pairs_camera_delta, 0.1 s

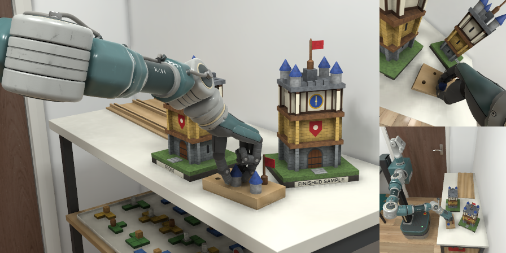R 86 93 1072, 4 96 28, 85 -19 49, 14, tips 15 32 124, 24 61 125, 7 62 125, -10 40 63, -21 40 57. Base. Camera 438, -4 -96 -28

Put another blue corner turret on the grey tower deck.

position x=+0 y=+0 z=+0 rotation rx=+0.0 ry=+0.0 rz=+0.0 grip=-14 thumb thumb_x=+0 thumb_y=+9 thumb_z=-2 index index_x=-1 index_y=-5 index_z=-1 middle middle_x=-1 middle_y=-6 middle_z=-2 ring ring_x=+0 ring_y=+0 ring_z=-3 little little_x=+1 little_y=+0 little_z=-2 | base forward=+0 left=+0 turn_left=+0.0
